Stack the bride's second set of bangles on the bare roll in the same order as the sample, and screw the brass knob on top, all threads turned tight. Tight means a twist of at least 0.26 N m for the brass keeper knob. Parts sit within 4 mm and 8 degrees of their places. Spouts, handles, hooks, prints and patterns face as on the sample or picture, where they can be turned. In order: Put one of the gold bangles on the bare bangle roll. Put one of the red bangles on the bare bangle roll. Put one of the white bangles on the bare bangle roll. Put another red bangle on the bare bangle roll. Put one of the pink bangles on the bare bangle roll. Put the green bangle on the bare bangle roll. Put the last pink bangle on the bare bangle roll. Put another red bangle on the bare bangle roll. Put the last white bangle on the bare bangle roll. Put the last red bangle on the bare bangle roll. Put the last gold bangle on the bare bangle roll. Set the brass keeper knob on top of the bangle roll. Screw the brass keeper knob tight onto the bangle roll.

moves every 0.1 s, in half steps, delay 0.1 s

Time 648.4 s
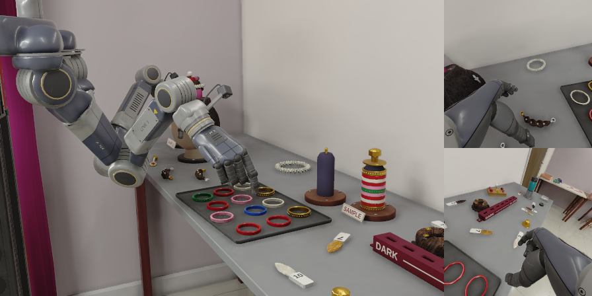C514 R502580490528594519556500417045t515506624i515588625m506544574r490540566l479539560e432582545 L470580636522594474424500435096t515512623i521394624m504394625r487393622l472396602e408590593

R522512527504492498500 L500464500
R539522547504486495500 L502438499
R553530564506478494500 L503422496
R561534574510470492500 L503430496
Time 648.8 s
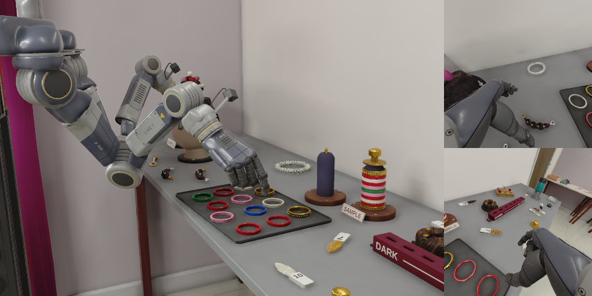C514 R508584498528593524563501422045t515506624i515588625m506544574r490540566l479539560e430583546 L471571636522594474424500434096t515512623i521394624m504394625r487393622l472396602e416586593

R562536576511468492500 L502452499
R561536574511466492500 L500478500
R560534572510466490500
R562534571510466490500e513494500
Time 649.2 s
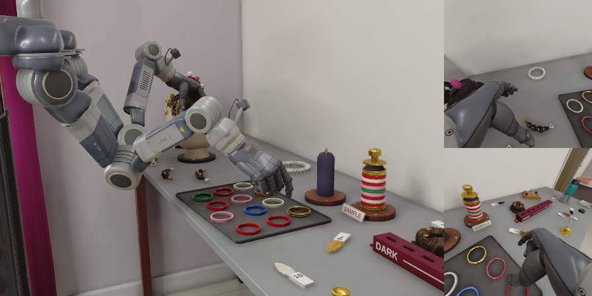C514 R522592514525589538580503440045t515506624i515588625m506544574r490540566l479539560e429584546 L471562636522594474424500434096t515512623i521394624m504394625r487393622l472396602e426578594

R563538573511466492500 L497498499
R561542574511470492500
R557542567509474491500
R543534549505482493500
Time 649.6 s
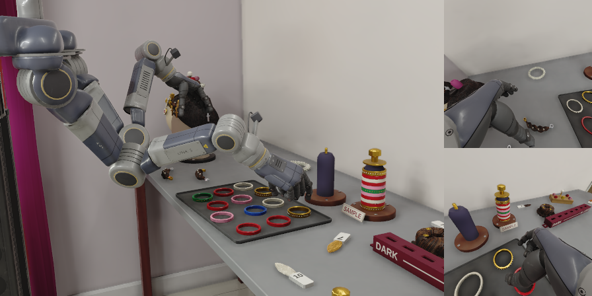C514 R535601531520584550592502461045t515506624i515588625m506544574r490540566l479539560e432582545 L471562636522594474424500435096t515512623i521394624m504394625r487393622l472396602e426578594

R525522530504490495500
R510510515 L497500499
hold
hold
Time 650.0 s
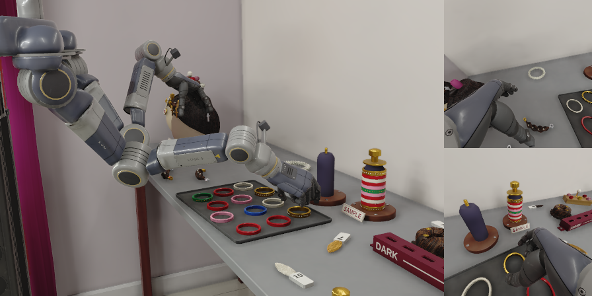C514 R540605537518582554595500467045t515506624i515588625m506544574r490540566l479539560e435582544 L471562636522594474424500435096t515512623i521394624m504394625r487393622l472396602e426578594

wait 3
R499498498
hold
R500498500
R500498500
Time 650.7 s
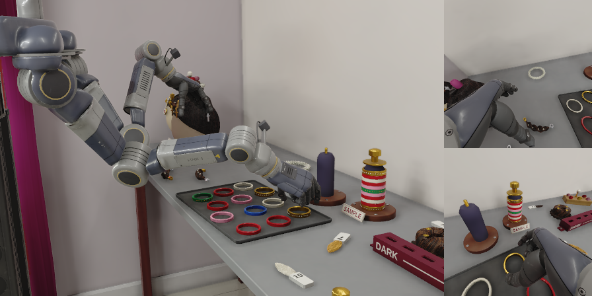C514 R540605537519582554594500467045t515506624i515588625m506544574r490540566l479539560e435582544 L471562636522594474424500435096t515512623i521394624m504394625r487393622l472396602e426578594

hold
hold
R497502499
R497508499
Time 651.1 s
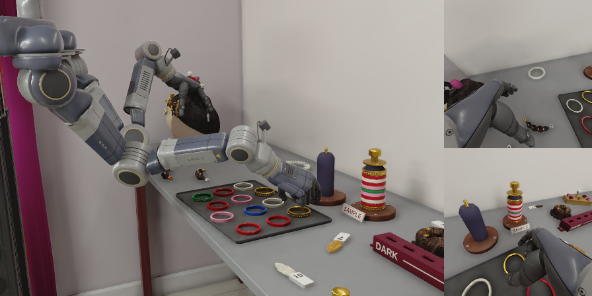C514 R541605537519582554594500467045t515506624i515588625m506544574r490540566l479539560e435581544 L471562636522594474424500435096t515512623i521394624m504394625r487393622l472396602e426578594

R497516499
R497522499
R497526499
R498524501
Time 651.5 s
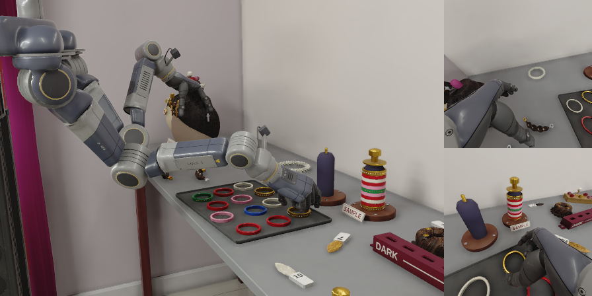C514 R540609537518582554595500467045t515506624i515588625m506544574r490540566l479539560e434582543 L471562636522594474424500435096t515512623i521394624m504394625r487393622l472396602e426578594

R500518500
R497512499 L497498499
R497506499
hold
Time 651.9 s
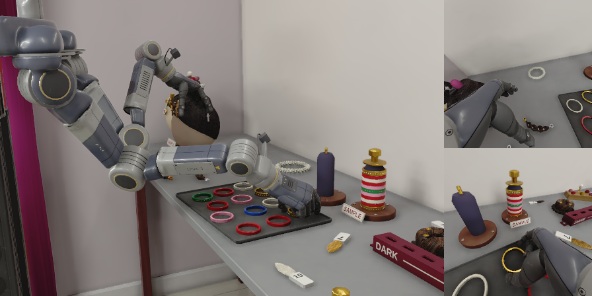C514 R541613537519582554594500467045t515506624i515588625m506544574r490540566l479539560e433584542 L471562636522594474424500435096t515512623i521394624m504394625r487393622l472396602e426578594

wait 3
R498502501t500504500i500494501
Rt500505500i500493501
hold
R498504501t499504500i499496500
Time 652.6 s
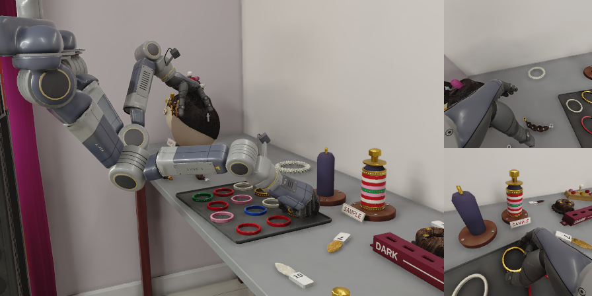C514 R541613537519582554594500467040t516508624i515583626m506544574r490540566l479539560e433584542 L471562636522594474424500435096t515512623i521394624m504394625r487393622l472396602e426578594

Rt499504500i499496500
R497504499
Rt499504500i500496500
Rt499502500i500498500
Rt499504500i500496500m500500498r500500498l500500498
Rm500500497r500500497
Rm500500497l500500497
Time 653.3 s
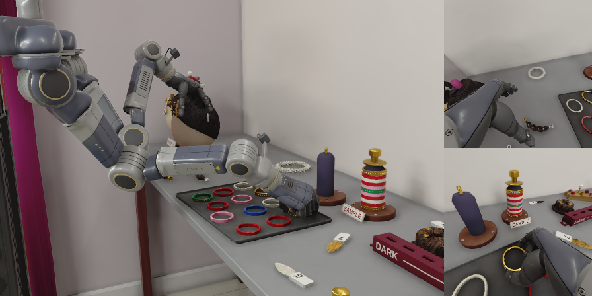C514 R541613537519582554594500467038t516510625i515582626m506544573r490540565l479539559e433584542 L471562636522594474424500435096t515512623i521394624m504394625r487393622l472396602e426578594

Rm500500497r500500497
hold
Rm500500498r500501498l500501498
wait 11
R497488499
